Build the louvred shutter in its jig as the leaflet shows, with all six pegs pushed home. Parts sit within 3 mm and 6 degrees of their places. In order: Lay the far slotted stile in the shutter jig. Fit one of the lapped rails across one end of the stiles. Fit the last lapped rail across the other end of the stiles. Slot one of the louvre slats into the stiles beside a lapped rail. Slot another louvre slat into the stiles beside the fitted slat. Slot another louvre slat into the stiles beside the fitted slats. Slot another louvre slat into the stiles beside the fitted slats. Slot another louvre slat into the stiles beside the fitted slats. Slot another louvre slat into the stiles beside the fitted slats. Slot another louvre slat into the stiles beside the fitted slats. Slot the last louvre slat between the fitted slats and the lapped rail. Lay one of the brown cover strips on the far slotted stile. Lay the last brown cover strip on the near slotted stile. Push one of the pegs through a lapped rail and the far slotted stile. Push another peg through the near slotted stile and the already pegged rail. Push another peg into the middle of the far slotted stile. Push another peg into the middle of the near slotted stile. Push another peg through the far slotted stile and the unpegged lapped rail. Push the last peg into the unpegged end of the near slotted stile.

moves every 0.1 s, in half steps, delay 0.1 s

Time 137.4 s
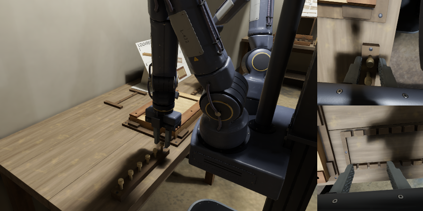C526 R567595549500600500554500584059e598480503 L505617413500600500584500446030e503487380

hold
hold
hold
L502498498
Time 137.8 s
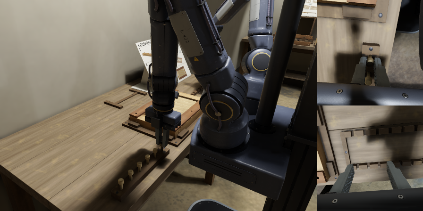C526 R567595549500600500554500584059e598480503 L505617413500600500584500446013e503487380

L502490498
L502478498
L500464498
L501452504
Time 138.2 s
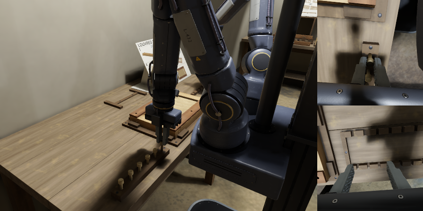C526 R567595549500600500554500584059e598480503 L505613413500600500584500446013e508485377

L503442527
L507438554
L512452585
L515472604
